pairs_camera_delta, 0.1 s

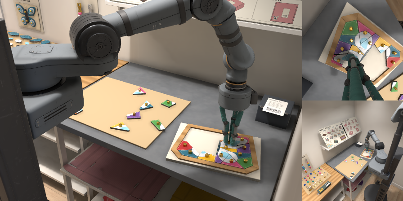R 275 136 1022, 3 90 44, -55 38 -74, 11. Base. Camera 666, 1 -86 -50

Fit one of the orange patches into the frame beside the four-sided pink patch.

position x=+0 y=+0 z=+1 grip=+15
